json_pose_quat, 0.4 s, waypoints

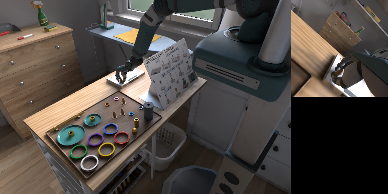R 709 42 865, 11 1 -99, 99 4 11, 17, tips 16 32 124, 24 65 126, 6 63 125. Base. Camera -139 668 1534, 56 -56 -61, -71 -71 0
{"arm": {"position": [0.709, 0.042, 0.865], "rotation": [0.037, 0.693, 0.719, 0.040], "gripper": 0.017, "thumb": [0.016, 0.032, 0.124], "index": [0.024, 0.065, 0.126], "middle": [0.006, 0.063, 0.125]}, "base": [0.000, 0.000, 0.000]}

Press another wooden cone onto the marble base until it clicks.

{"arm": {"position": [0.709, 0.042, 0.878], "rotation": [0.037, 0.693, 0.718, 0.039], "gripper": 0.021, "thumb": [0.016, 0.029, 0.124], "middle": [0.007, 0.065, 0.125]}}
